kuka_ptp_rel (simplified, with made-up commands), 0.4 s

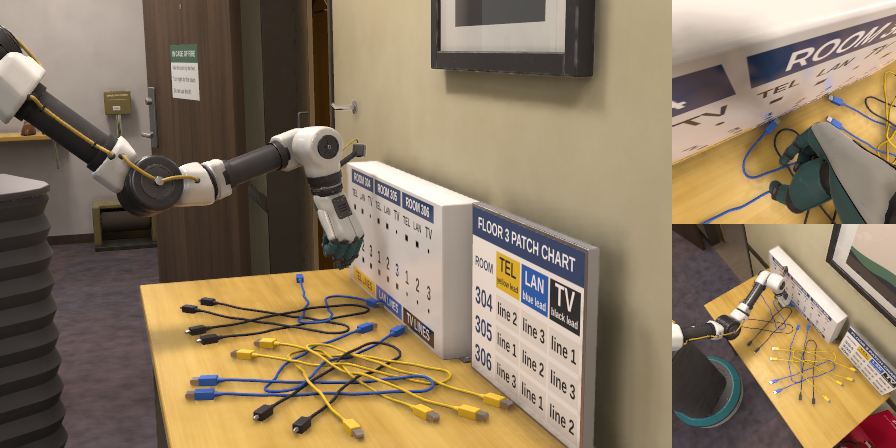R joints 39 22 64 14 -94 80, 560 -416 98, 13 53 -84, 8 -85 -52, 12, tips 15 28 124, 15 67 126, 6 43 74, -10 40 66, -21 39 59. Torso joints 444. Base. Camera -635 -1648 496, 68 70 -19, 71 -70 -2

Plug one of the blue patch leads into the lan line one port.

PTP_REL {A1 6.76, A2 -3.76, A3 -11.03, A4 -9.73, A5 0.67, A6 -15.11}
GRIP(12.1)
